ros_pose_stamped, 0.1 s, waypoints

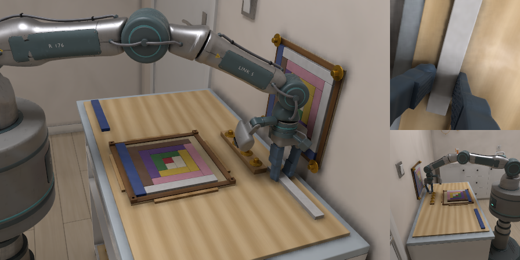R 747 -273 825, 0 -3 -100, -100 0 0, 26. Base. Camera 172 -997 1446, 35 80 -49, 93 -37 6
pose: {position: {x: 0.7467, y: -0.2727, z: 0.8250}, orientation: {x: 0.706, y: -0.708, z: 0.012, w: 0.012}}
gripper: {position: 0.0262}
base: {forward: 0.0000, left: 0.0000, turn_left: 0.000}

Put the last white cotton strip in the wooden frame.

pose: {position: {x: 0.7466, y: -0.2727, z: 0.8242}, orientation: {x: 0.703, y: -0.711, z: 0.013, w: 0.011}}
gripper: {position: 0.0223}
base: {forward: 0.0010, left: -0.0004, turn_left: -0.001}
